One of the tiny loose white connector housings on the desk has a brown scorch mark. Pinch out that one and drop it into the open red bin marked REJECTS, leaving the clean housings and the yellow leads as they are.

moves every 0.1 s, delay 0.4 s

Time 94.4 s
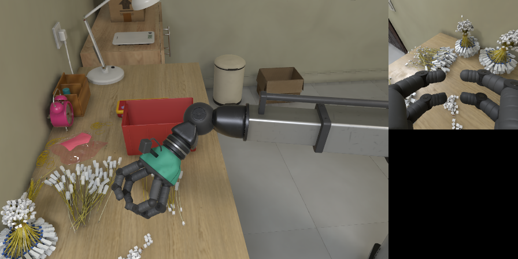C537 R467633358437551442432500574019t518483631i518517630m482517630r482483630e530602391

R500525500e500522499
R500525500e500522500
R500525500e500522500
R500524500e500522500
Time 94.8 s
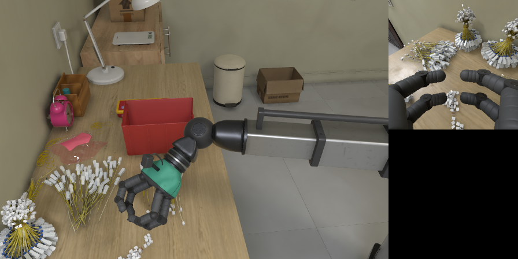C537 R467643358437551442432500574019t518483631i518517630m482517630r482483630e531612391

R500522500e501522500
R500518500e502521501
R500514500e501516501
R500509500e501510500
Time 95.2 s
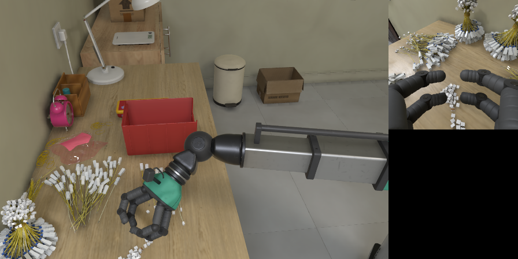C537 R467653358437551442432500574019t518483631i518517630m482517630r482483630e530622391

R500505500e500505500
hold
hold
hold
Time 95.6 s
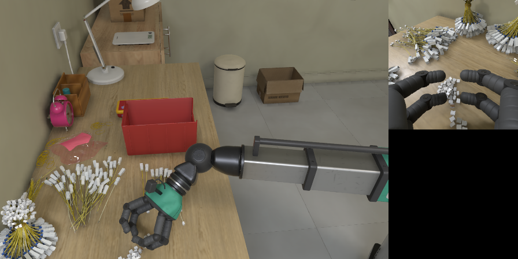C537 R467661358436549441432500574019t518483631i518517630m482517630r482483630e531631391

R501503500501499499500t500501500i500499500m500499500r500501500
R502506500502498497500t500505498i500493497m500493497r500507497
R502509500503497496500t500504500i500497500m500497500r500503500
R502510500504497496500t500504499i500495498m500495498r500505498
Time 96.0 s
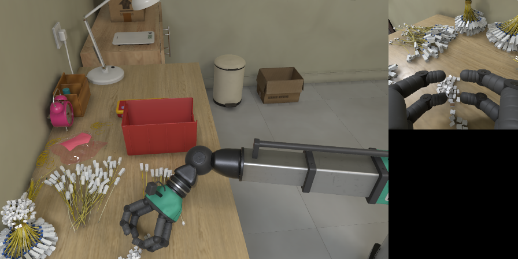C537 R467662358436549441432500574019t518483631i518517630m482517630r482483630e531632391

R501510499504498496500t500508496i500488494m500488494r500512494
R500510499504500496500t500500499i500498500m500498500r500502500
R500508500504500497500t500503499i500494498m500494498r500506498
R500506500502500498500t500496503i500506504m500506504r500494504
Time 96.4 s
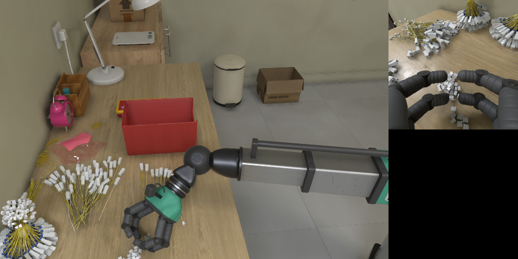C537 R467665358439553441430500572011t518486630i518513629m482513629r482487629e529632391

R500503500501500499500i500505503
hold
hold
hold
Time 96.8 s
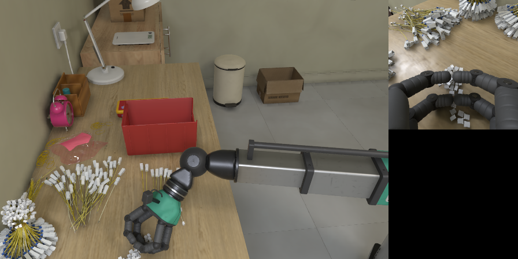C537 R468669358443560444429500571002t518489628i518508627m482508628r482492628e527632390

R499500499t500506500i500495500m500496500r500504500
Ri500495500
Rm500495500r500505500
Rt500504500i500495500m500495500r500505500
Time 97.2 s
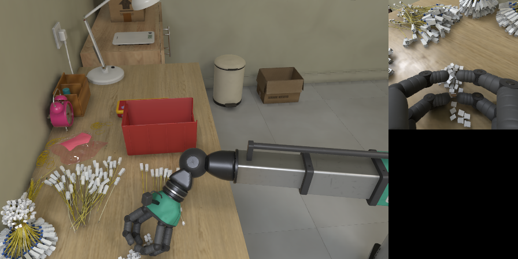C537 R468670358444561444429500571009t518487630i518512630m482512630r482488630e527632389

Rt500499500i500499500m500499500r500501500
Rt500501498i500497497m500496497r500504497
Rt500500499i500498498m500497498r500503498
Rt500502498i500496497m500495496r500505496
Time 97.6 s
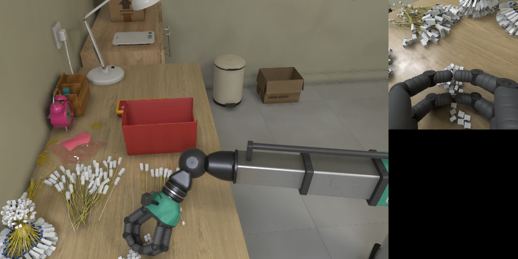C537 R468670358444561444429500571000t518493630i518508630m482509630r482491630e527632389

Rt500500499i500499500m500497498r500503498
Rt500500499
R500499500t500500501
R500496500t500501500e499495500
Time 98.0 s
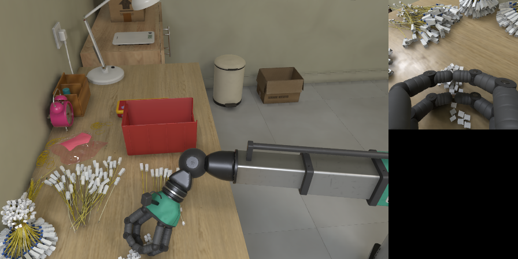C537 R468670358444561444429500571000t518493630i518507629m482509631r482491631e527632389

R500490500t500502499i500497498m500495497r500505497e499489500
R500483500e499483500
R500477500e500480501
R500472500t500501500i500499499m500497498r500503498e501478502
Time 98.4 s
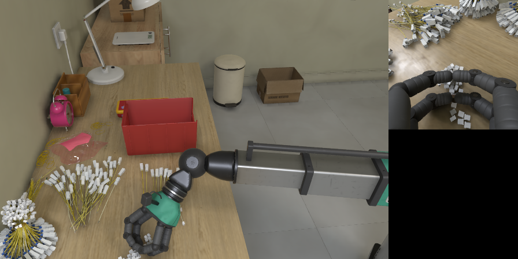C537 R468670358444561444429500571000t518492629i518506630m482509630r482491631e527632389

R500473500t500500501i500499500e501478501
R500474500t500501500e500478501
R500475500t500501500e500478500
R500475500t500500499i500499499e500479500
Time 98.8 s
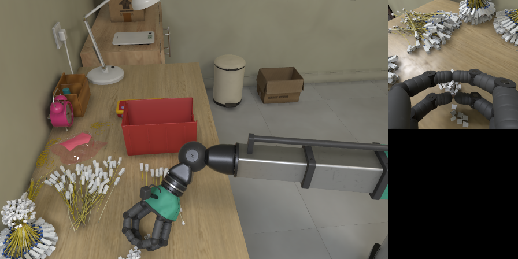C537 R468663358444561444429500571000t518493629i518506629m482509630r482491631e527626389

R500475500e500478500
R500476500e499479500
R500476500t500502499i500497498m500495497r500505497e499478500
R500476499e499479500
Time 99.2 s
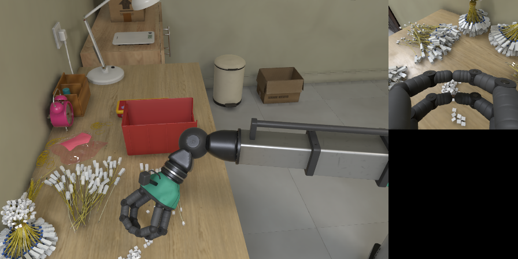C537 R468652358443560443429500571000t518493630i518507630m482509630r482490631e527615389

R500479500e498479499
R500486500t500501500i500499500m500497499r500503498e498482499
R500494500e498492499
Re499499500
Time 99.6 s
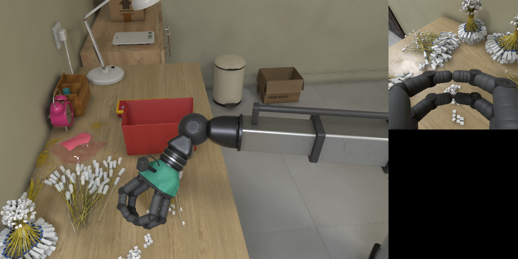C537 R468642358443560443429500571000t518492629i518506629m482509630r482490631e527605389

hold
Ri500499499
Rm500497498
hold
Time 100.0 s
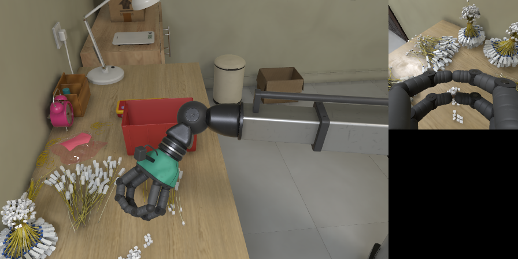C537 R468636357444561444429500571000t518493630i518506629m482509631r482491630e527598389

R499499506500501500500
R499499513500502500500
R499496525498504501500
R499492537497506503500
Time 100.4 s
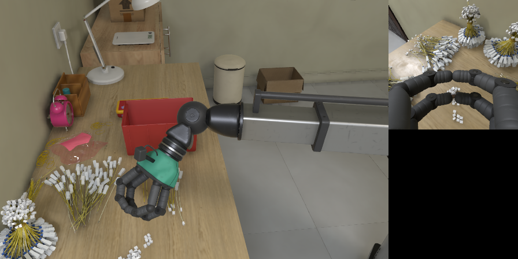C537 R468636357444561444429500571000t518493630i518506629m482509631r482491630e527599389

R499489547496507505500
R498488551496508505500
R498490552497508504500
R498494552498508502500
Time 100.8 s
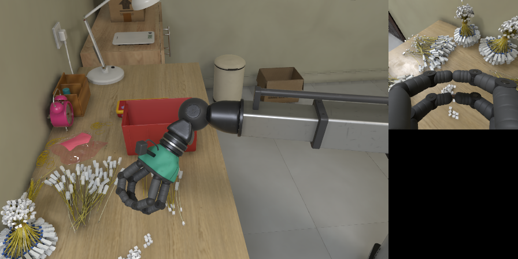C537 R467635363442560445432500573000t518493630i518506629m482509630r482490630e528599394

R498498552499509501500
R497500552500509501500
R497500552500508501500
R498501552500508500500
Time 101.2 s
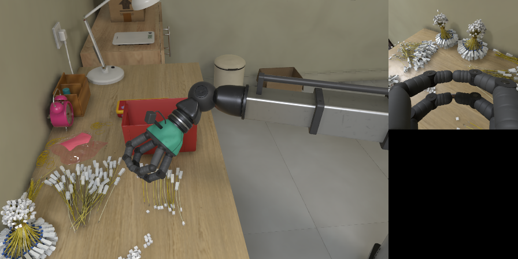C537 R466631385432552449440500580000t518493630i518507629m482509630r482490630e533598410

R498501552500509500500
R498500552501509500500
R498500551501508500500
R498500551500508500500
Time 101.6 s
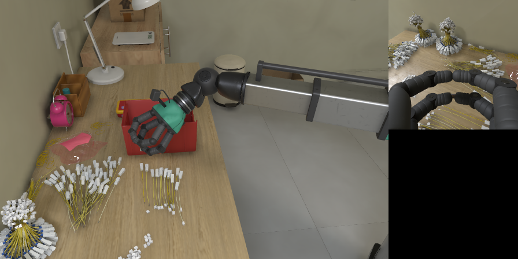C537 R465630409425551458451500587000t518493630i518507629m482509630r482490630e535598426

R497500551500509500500
R497501550500508499500
R498506544501507497500
R498511538502507493500
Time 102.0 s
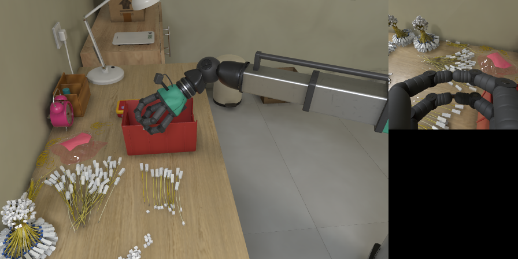C537 R464630432420551468462500593000t518493630i518507629m482509630r482490630e536599441

R497516529503505490500
R497519524503504489500
R498516517502503491500
R500511510502502493500
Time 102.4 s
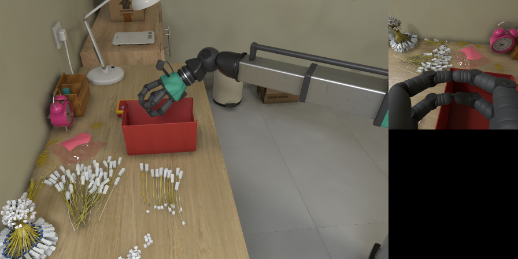C537 R463631454418553477473501596000t518493630i518507629m482509630r482490630e535599456

R500507504
hold
hold
hold
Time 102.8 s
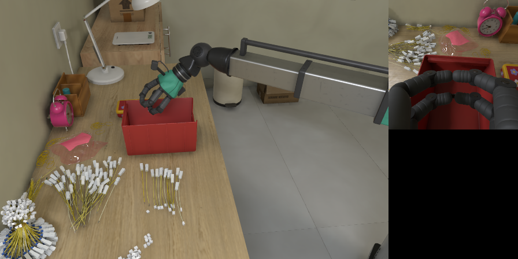C537 R462638465426565484480501598000t518493630i518507629m482509630r482490630e530598462

R500499500t500498500i500501500m500499499r500501499
Rt500489503i500511503m500508502r500492502
R500498500500500501500t500479504i500522504m500520503r500480503
R500496500499500502500t500476504i500526504m500524504r500476504
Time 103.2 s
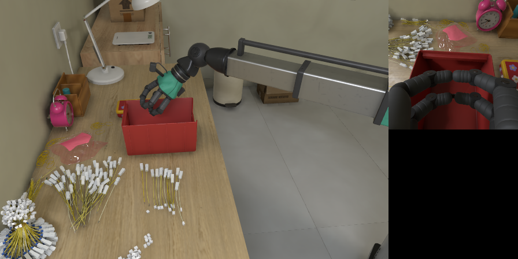C537 R463640466428567486480500598000t518493630i518507629m482509630r482490630e529599462

R502492501499500504500m500519502
R505488501499500507500t500491500
R514482502498500511500r500496500
R524478505497500514500
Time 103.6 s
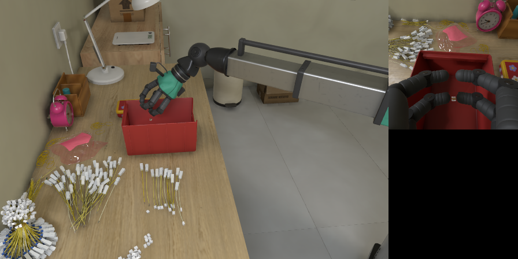C537 R463640466427567485480500598016t518483632i518515632m482515632r482484632e529599462

R536479507497500513500
R542483509498500509500
R543488509499500506500
R538493508499500504500
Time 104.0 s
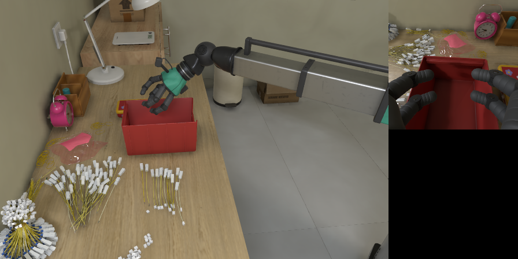C537 R465634467421559484481500598052t518466634i518534634m482534634r482466634e535598463

R523497504
R507499501
hold
hold
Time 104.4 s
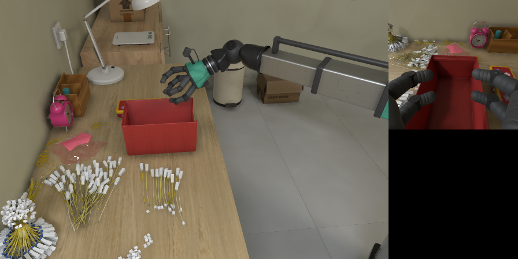C537 R482626470413546483481500598053t518465634i518534634m482534634r482466634e556598466

hold
R500501500
hold
hold
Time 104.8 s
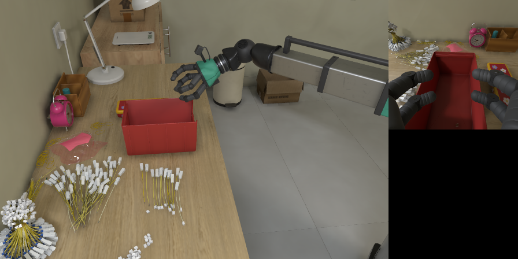C537 R488626471412544482481500598053t518465634i518534634m482534634r482466634e562598467

hold
hold
hold
hold
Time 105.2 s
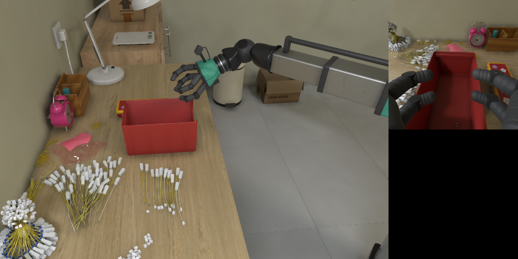C537 R488626471412545482481500598053t518465634i518534634m482534634r482466634e562598467

hold
hold
hold
hold
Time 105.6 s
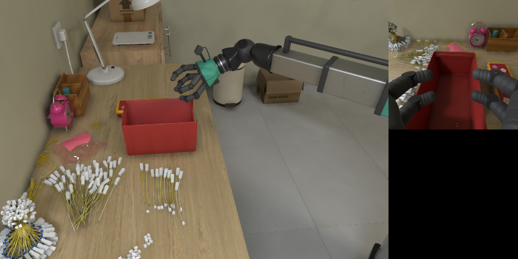C537 R488626471412545482481500598053t518465634i518534634m482534634r482466634e562598467

hold
hold
hold
hold
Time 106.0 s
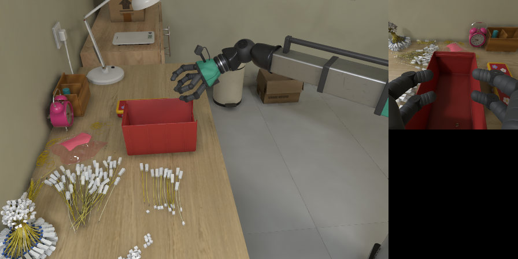C537 R488626471412545482481500598053t518465634i518534634m482534634r482466634e562598467

done
